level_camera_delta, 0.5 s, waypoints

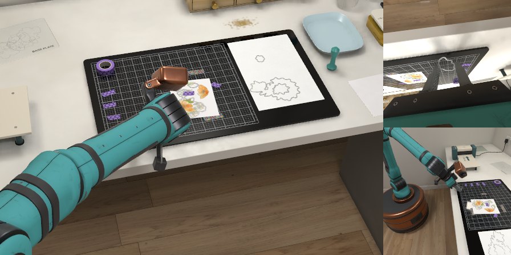R -93 1090 1029, -23 80 55, -93 0 -37, 38. Camera 1131, 1 72 69, 100 -1 0

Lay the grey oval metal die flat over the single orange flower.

R618482657497557499498
